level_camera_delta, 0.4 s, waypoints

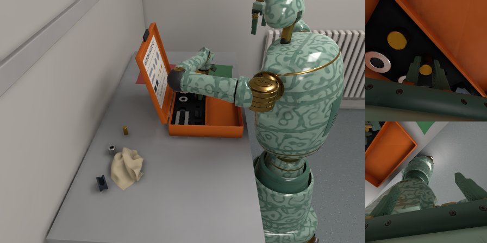R 340 495 1305, 0 100 0, 56 0 83, 110. L 60 806 1212, -13 99 -7, 50 0 -87, 23. Base. Camera 861, -2 62 78, 100 2 0

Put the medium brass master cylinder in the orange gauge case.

R500500500 L500508500499499500477 B500500500
